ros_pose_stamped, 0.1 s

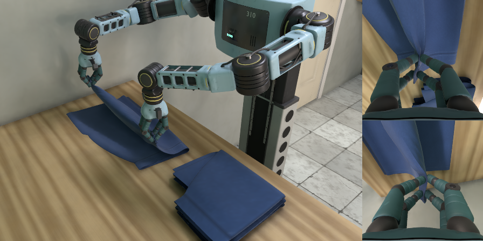R 495 -446 150, 0 -17 -98, 97 -22 4, 0, tips 17 -1 129, 19 13 133, -19 10 132, -19 -6 132. L 476 -44 94, 0 0 -100, -97 26 0, 0, tips 19 1 131, 19 -15 132, -19 -22 129, -19 -6 127. Base. Camera 1004 725 778, -53 -64 -56, -76 65 -1
right_pose: {position: {x: 0.4953, y: -0.4462, z: 0.1500}, orientation: {x: 0.780, y: 0.619, z: -0.053, w: 0.069}}
right_gripper: {position: 0.0000}
right_thumb: {thumb_x: 0.0171, thumb_y: -0.0006, thumb_z: 0.1294}
right_index: {index_x: 0.0186, index_y: 0.0132, index_z: 0.1331}
right_middle: {middle_x: -0.0186, middle_y: 0.0102, middle_z: 0.1319}
right_ring: {ring_x: -0.0186, ring_y: -0.0058, ring_z: 0.1320}
left_pose: {position: {x: 0.4759, y: -0.0439, z: 0.0942}, orientation: {x: -0.609, y: 0.793, z: -0.001, w: 0.002}}
left_gripper: {position: 0.0000}
left_thumb: {thumb_x: 0.0189, thumb_y: 0.0011, thumb_z: 0.1310}
left_index: {index_x: 0.0186, index_y: -0.0147, index_z: 0.1317}
left_middle: {middle_x: -0.0186, middle_y: -0.0218, middle_z: 0.1291}
left_ring: {ring_x: -0.0186, ring_y: -0.0056, ring_z: 0.1269}
base: {forward: 0.0000, left: 0.0000, turn_left: 0.000}

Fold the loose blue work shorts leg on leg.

right_pose: {position: {x: 0.4953, y: -0.4464, z: 0.1504}, orientation: {x: 0.781, y: 0.619, z: -0.054, w: 0.069}}
right_thumb: {thumb_x: 0.0191, thumb_y: 0.0278, thumb_z: 0.1078}
right_index: {index_x: 0.0186, index_y: -0.0348, index_z: 0.0925}
right_middle: {middle_x: -0.0186, middle_y: -0.0356, middle_z: 0.0923}
right_ring: {ring_x: -0.0186, ring_y: 0.0383, ring_z: 0.0910}
left_pose: {position: {x: 0.4754, y: -0.0435, z: 0.0935}, orientation: {x: -0.608, y: 0.794, z: 0.001, w: 0.002}}
left_gripper: {position: 0.0002}
left_thumb: {thumb_x: 0.0187, thumb_y: -0.0296, thumb_z: 0.1072}
left_index: {index_x: 0.0186, index_y: 0.0319, index_z: 0.0940}
left_middle: {middle_x: -0.0186, middle_y: 0.0177, middle_z: 0.1062}
left_ring: {ring_x: -0.0186, ring_y: -0.0366, ring_z: 0.0958}
base: {forward: 0.0001, left: 0.0000, turn_left: 0.000}
